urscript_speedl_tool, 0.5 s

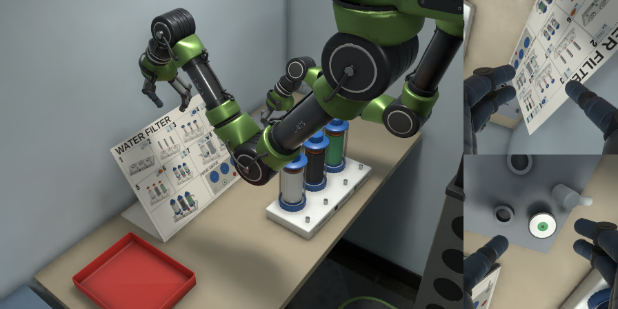R 112 891 1294, 5 100 -8, 97 -6 -22, 66, tips 0 -42 146, 12 41 146, -12 41 147. L -195 611 1043, 11 98 18, -96 6 28, 49, tips 0 34 146, 12 -33 146, -12 -32 147. Base. Camera 1774, -4 60 80, 100 6 0

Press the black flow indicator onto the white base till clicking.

speedl(in_tool([-0.002, 0.002, 0.001, 0.01, -0.03, 0.08]), a=5) # right
rq_move(122) # right
set_thumb([0.000, 0.000, 0.000]) # right
set_index([0.000, 0.000, 0.000]) # right
set_middle([0.000, 0.000, 0.000]) # right
speedl(in_tool([0.000, 0.000, 0.000, 0.00, 0.00, 0.00]), a=5) # left
rq_move(154) # left
set_thumb([0.000, 0.000, 0.000]) # left
set_index([0.000, 0.000, 0.000]) # left
set_middle([0.000, 0.000, 0.000]) # left
set_base([0.000, 0.000, 0.000])
